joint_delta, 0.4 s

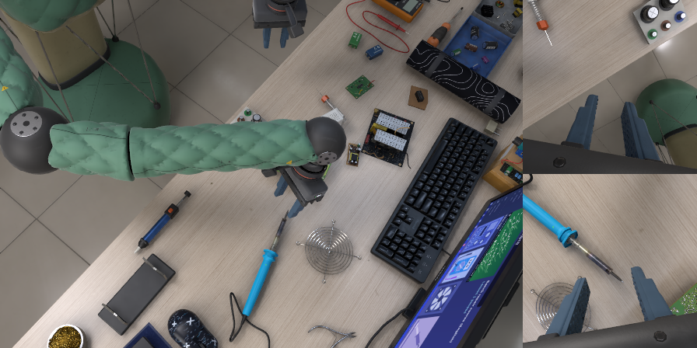R joints 94 15 -93 65 81 -103 -22, 963 -47 101, 2 -31 -95, -95 30 -11, 48. L joints 113 49 -105 115 -75 86 24, 686 197 181, -1 0 -100, -64 -77 1, 28. Torso joints 476. Base. Camera 1111 -374 1036, -23 33 -92, 72 69 7

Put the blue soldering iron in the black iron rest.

R525523432501434537169500 B500500500
